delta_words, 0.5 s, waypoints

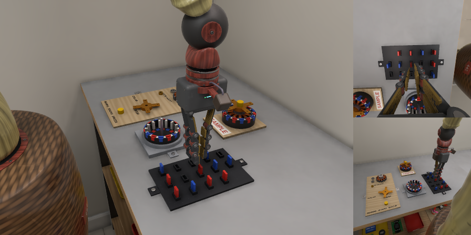R 45 403 528, -1 100 1, -90 -1 -43, 14. Camera 471, 0 51 86, 100 1 0

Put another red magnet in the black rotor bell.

R right 7 down 27 near 5 tipnear 1 cw 1
